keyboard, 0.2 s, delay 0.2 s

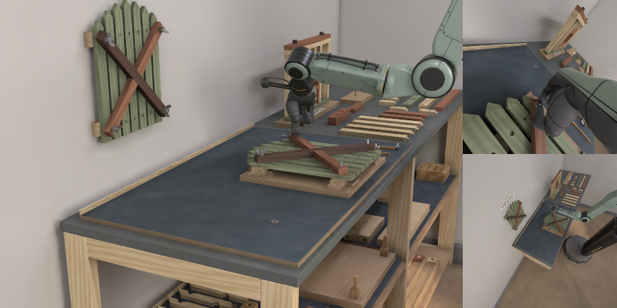R 179 503 1818, 0 100 0, 18 0 98, 5, tips 22 39 129, 24 74 130, 8 52 90, -14 49 80. Base. Camera 580, -1 29 96, 100 2 0

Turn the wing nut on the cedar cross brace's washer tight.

> e1 x1
